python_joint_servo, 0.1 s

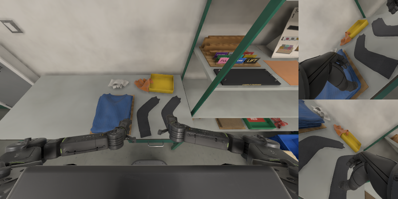R joints 28 45 -80 123 -7 -79 86, 378 -122 277, 8 0 -100, 100 -4 8, 49, tips 12 9 104, 18 70 105, 4 70 105, -10 71 102, -23 73 92. L joints 26 50 -83 128 -10 -74 85, 348 129 277, 8 0 -100, -99 7 -8, 49, tips 12 -9 104, 18 -70 105, 3 -70 105, -11 -71 103, -24 -72 92. Torso joints 885. Base. Head 0 54. Camera 124 0 907, 58 0 -81, 0 -100 0
right.servo_j([0.482, 0.781, -1.388, 2.148, -0.117, -1.375, 1.500])
right.gripper.move(0.049)
right.move_thumb(0.012, 0.009, 0.104)
right.move_index(0.018, 0.070, 0.105)
right.move_middle(0.004, 0.070, 0.105)
right.move_ring(-0.010, 0.071, 0.102)
right.move_little(-0.023, 0.073, 0.092)
left.servo_j([0.458, 0.870, -1.446, 2.226, -0.174, -1.296, 1.475])
left.gripper.move(0.049)
left.move_thumb(0.012, -0.009, 0.104)
left.move_index(0.018, -0.070, 0.105)
left.move_middle(0.003, -0.070, 0.105)
left.move_ring(-0.011, -0.071, 0.103)
left.move_little(-0.024, -0.072, 0.092)
torso.move(0.885)
base.move(0.000, 0.000, 0.000)
head.move(-0.002, 0.951)

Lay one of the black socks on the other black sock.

right.servo_j([0.575, 0.670, -1.326, 2.006, 0.005, -1.398, 1.476])
right.gripper.move(0.050)
right.move_thumb(0.012, 0.008, 0.105)
right.move_index(0.018, 0.071, 0.105)
left.servo_j([0.516, 0.851, -1.468, 2.234, -0.098, -1.242, 1.351])
left.move_index(0.017, -0.070, 0.105)
